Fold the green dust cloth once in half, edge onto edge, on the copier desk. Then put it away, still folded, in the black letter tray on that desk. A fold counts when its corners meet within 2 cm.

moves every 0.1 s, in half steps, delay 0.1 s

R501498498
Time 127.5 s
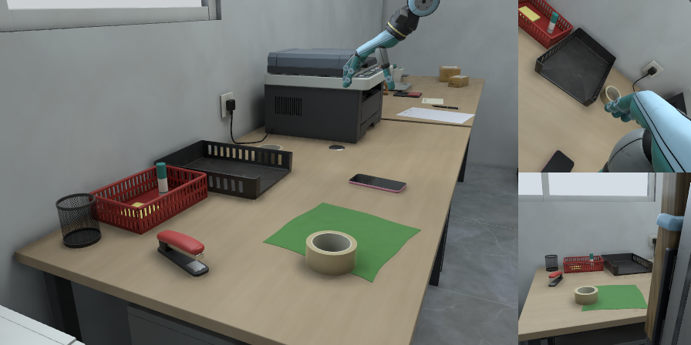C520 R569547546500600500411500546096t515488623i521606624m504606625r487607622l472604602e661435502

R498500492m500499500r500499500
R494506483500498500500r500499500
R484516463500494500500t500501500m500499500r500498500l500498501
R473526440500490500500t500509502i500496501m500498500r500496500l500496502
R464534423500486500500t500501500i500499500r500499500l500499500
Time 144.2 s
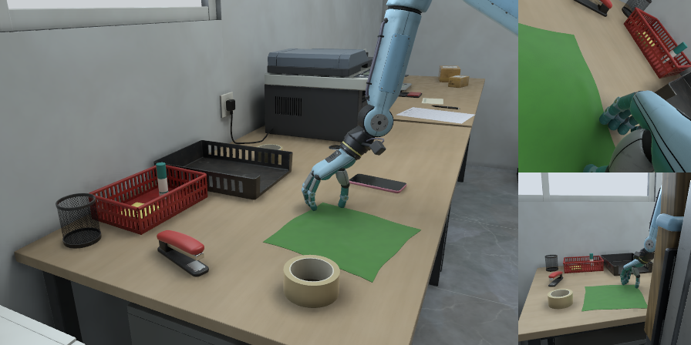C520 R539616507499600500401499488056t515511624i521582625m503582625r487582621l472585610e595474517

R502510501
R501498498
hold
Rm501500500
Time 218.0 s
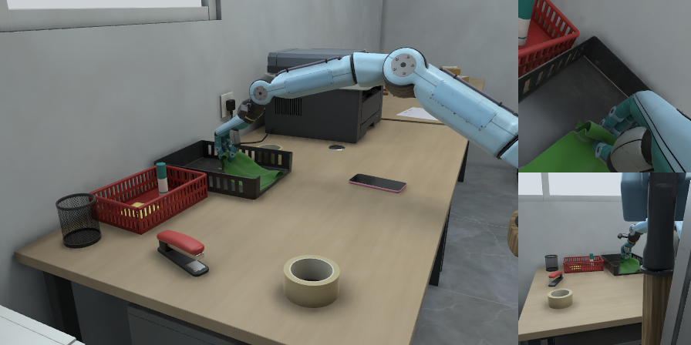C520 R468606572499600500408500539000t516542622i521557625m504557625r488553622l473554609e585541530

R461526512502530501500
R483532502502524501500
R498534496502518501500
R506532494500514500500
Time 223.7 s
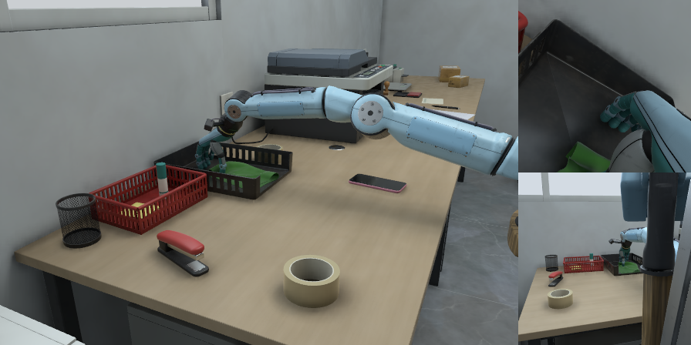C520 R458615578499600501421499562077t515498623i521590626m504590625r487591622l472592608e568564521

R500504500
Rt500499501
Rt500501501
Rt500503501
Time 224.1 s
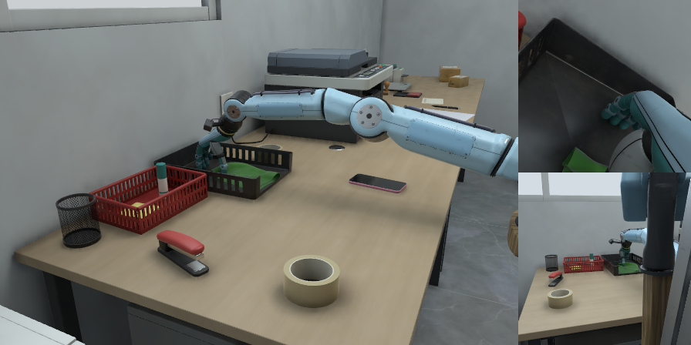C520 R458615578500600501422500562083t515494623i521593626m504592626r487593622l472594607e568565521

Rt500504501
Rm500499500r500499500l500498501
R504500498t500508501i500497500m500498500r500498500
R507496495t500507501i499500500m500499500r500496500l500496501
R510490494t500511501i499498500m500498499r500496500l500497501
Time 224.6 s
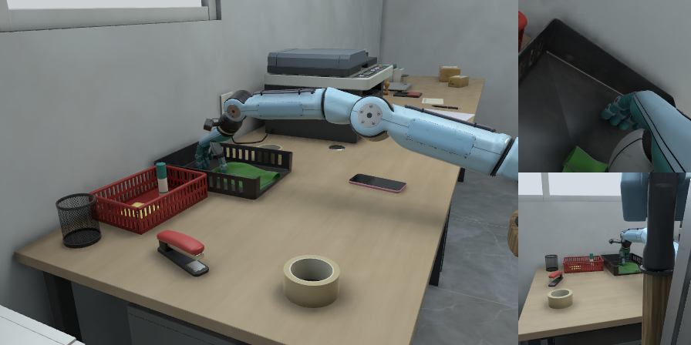C520 R459615578500600500422500562078t515498624i521591626m504591626r488591622l472592608e568563521

R510488494t500503500m500497499r500499500
R509488493t500504500i500497500m500495500r500497500l500497501
R509490493t500503500i501496500m500495501r500496500l500495500
R507492492t500504500i501493500m500495501l500495500
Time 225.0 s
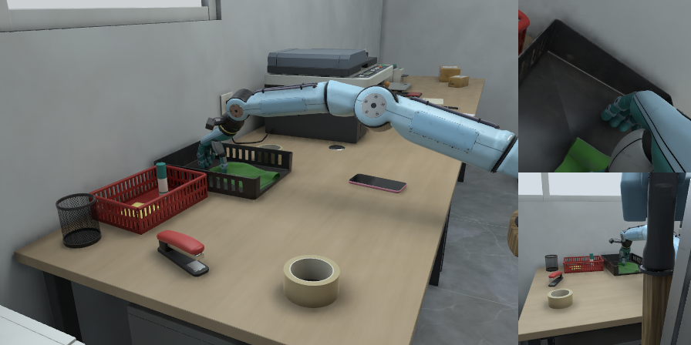C520 R460614577499600501422499562069t515504625i521589626m504587625r488587622l472587609e571558522

R507494495t500506500i500496500m500495500r500495500l500496500
R506496494t500508500i500497500m500495500r500495500l500497500
R506496494t500505500i500496500m500495500r500495500l500495500
R506496494t500504500m500495500r500495500l500495500
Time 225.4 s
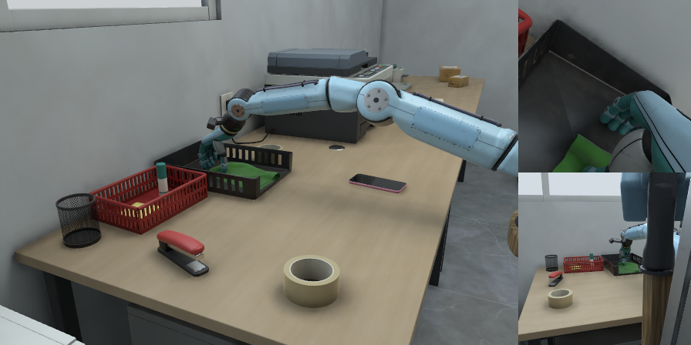C520 R461613576499600501422499562055t515512625i521583626m504580626r488581622l472582609e572555522

R507498495t500504500i500495500m500494500r500495500l500495500
R507498495i500495500m500495500r500495500l500496500
R507496495t500505500i500495500m500495500r500495500l500496500
R506496494t500504500i500494500m500496500r500495500l500496500
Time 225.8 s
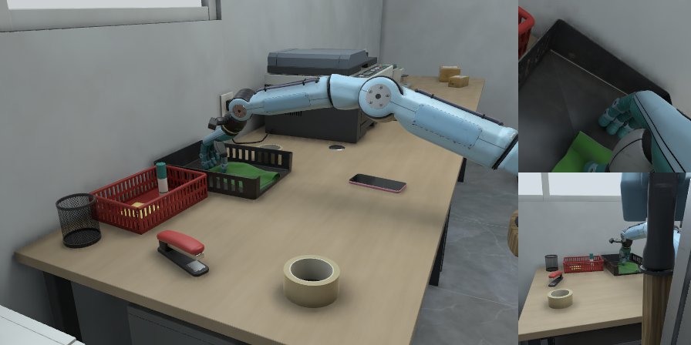C520 R462614575499600501422499562045t515516625i521577626m504574626r488575622l472576609e573553522

R506496494t500506500i500493500m500495500r500495500l500496500
Ri500493500m500495500r500495500l500496500
R506498497t500506500i500493500m500495500r500495500l500495500
R506498497t500505500i500494500m500496500r500496500l500496500
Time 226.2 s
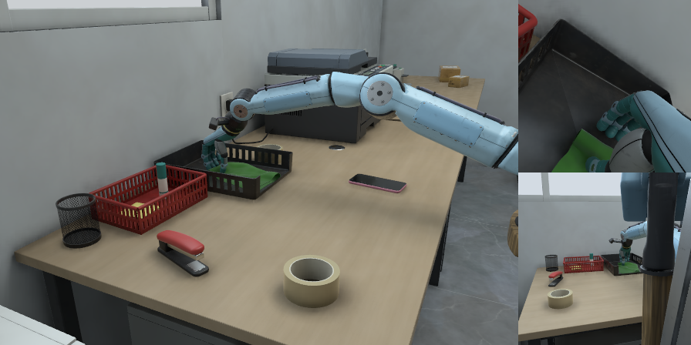C520 R462613575499600501422499562032t515521625i521569626m504568626r488569622l472571609e574551522

R506496497t500505500i500495500m500496500r500495500l500495500
R505496496t500505500i500496500m500496500r500496500l500496500
R505496496t500505500i500495500m500495500r500495500l500495500
R505496496t500506500m500495500r500496500l501496500
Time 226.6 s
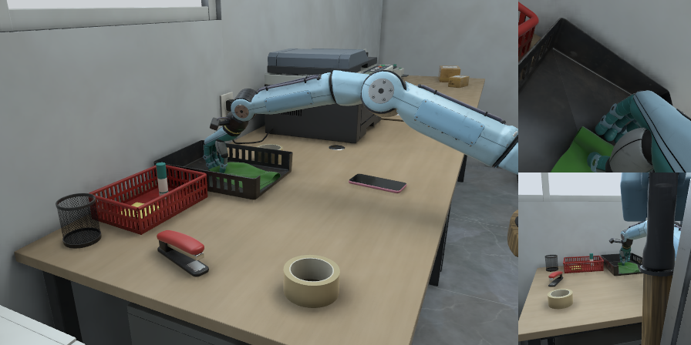C520 R463613574499600501422499562019t515528625i521562626m504562626r488563622l472564609e574549522

R505496496t500505500i500495500m500495500r500495500l501495500
R505498496t500506500i500496500m500496500r500496500l500496500
Rt499506500
R504498498t500506498i500495498m500498499r500495500l500495500
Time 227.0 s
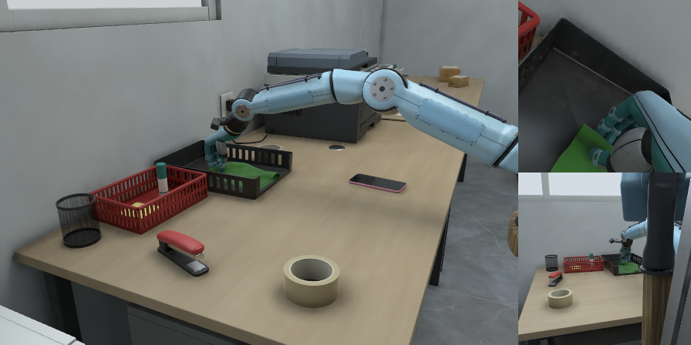C520 R464613574499600501422499562009t515534625i521558626m504558626r488558622l472560609e575548522

Rt501511496i499492497m500496498r500493500l500493500
Rt501510496i499492497m500495498r500492500l500492500
Rt501509497
Rt501511497i500492498m500496499
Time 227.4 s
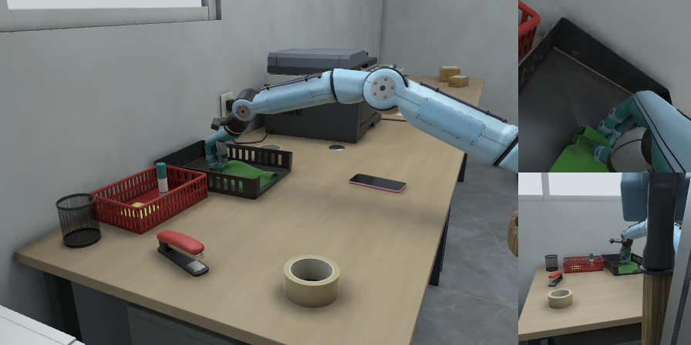C520 R464613574499600501422499562002t515538623i521555625m504555624r488551622l472552609e575548522

R502498497t501512496
hold
R501496498
R500486500502500501500i499492497
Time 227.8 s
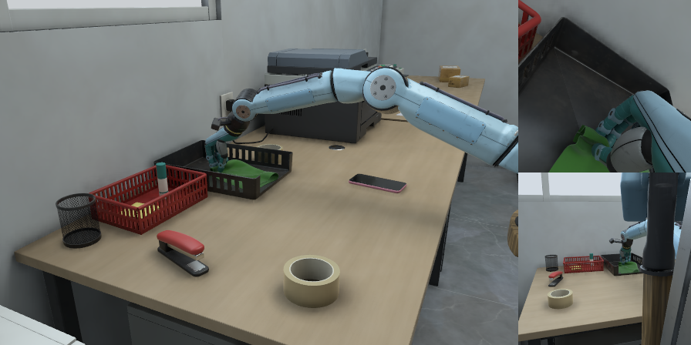C520 R464613574499600501422499562001t515538623i521554625m504554625r488550622l472551609e575548522

R500476500504500505500
R496466502507500509500
R493460505509500512500
R489464507512498516500
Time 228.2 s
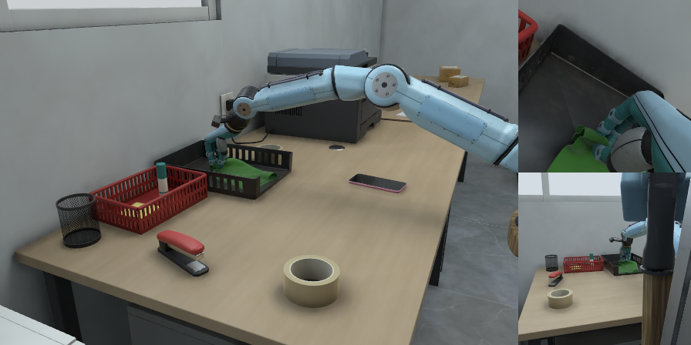C520 R463609575495600505422493562001t515538623i521554625m504554625r488550622l472551609e576545521

R481470512517496522500
R473476519522496529500
R465480524526496534500
R459486527529496538500
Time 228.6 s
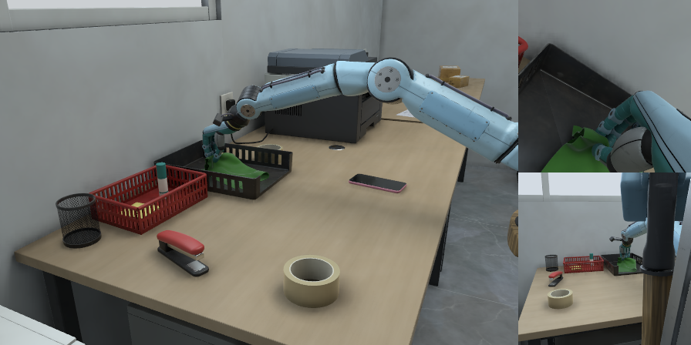C520 R458605578482597514423477559001t515538623i521554625m504554625r488550622l472551609e576541518

R457492530531496539500t502512496
R457498530529496538500
R459502527525496533500
R465498521521496528500
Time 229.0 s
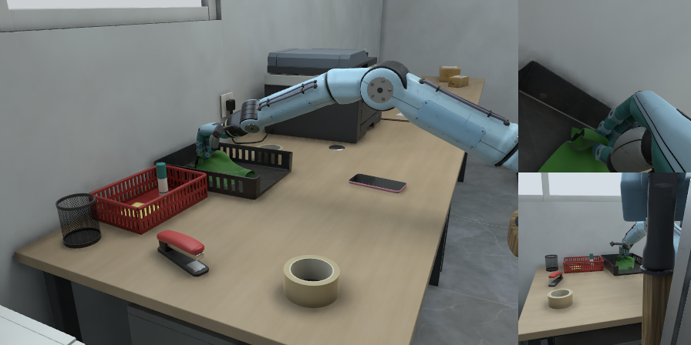C520 R451606584463588528429453553001t515538623i521554625m504555625r488550622l472551609e569545508

R471494513517496522500
R480492507
R490492501507498509500
hold
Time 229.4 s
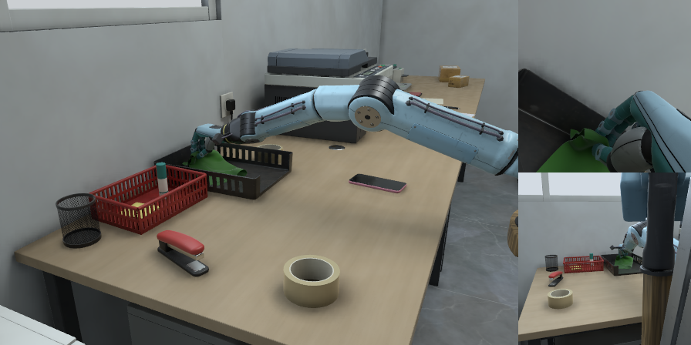C520 R447605586454582533433443547001t514538623i521554625m504555625r488550622l472551609e563552501

hold
R500498500
hold
hold
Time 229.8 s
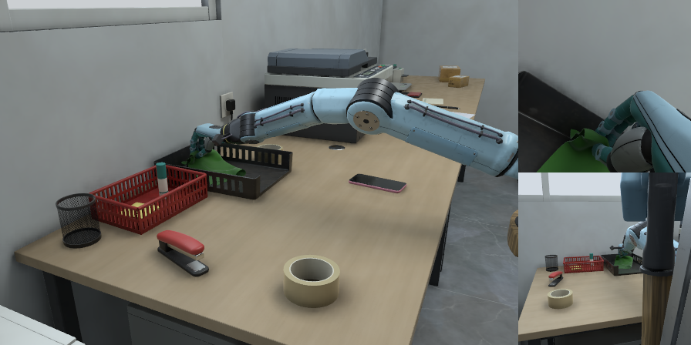C520 R446605585453582534433442547001t514538623i521554625m504555625r488550622l472551609e562553500

hold
Re503498506
Re505496512
Re509492517
hold
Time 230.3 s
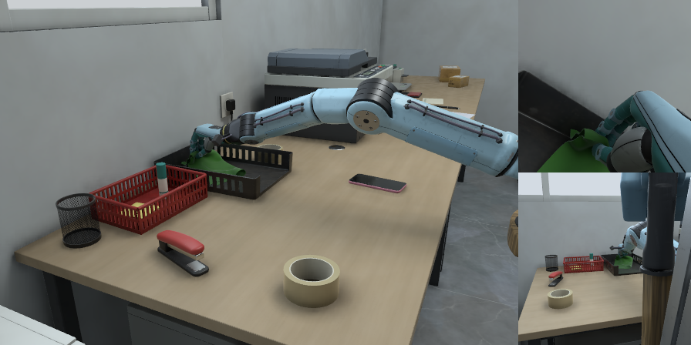C520 R446605586453582534433442547001t514538623i521554625m504555625r488550622l472551609e563552501

R502498497e508492514
R509506493500498500500
R515514490498496499500
R521522484498492499500
